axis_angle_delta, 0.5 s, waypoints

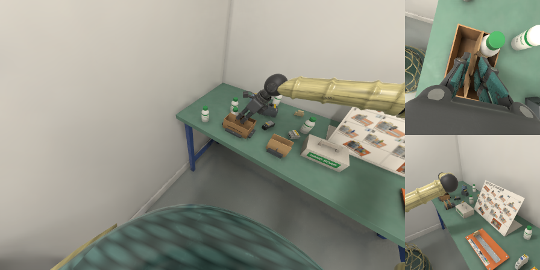R 740 7 83, 9 40 -91, 94 -33 -6, 20. Base. Camera 126 25 557, 65 22 -73, 33 -95 0

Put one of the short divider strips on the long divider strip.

position: -2.0 -5.0 7.1; rotation: -0.38 -0.93 0.01 0.8; gripper: 2.7
base: 0.0 0.0 0.0
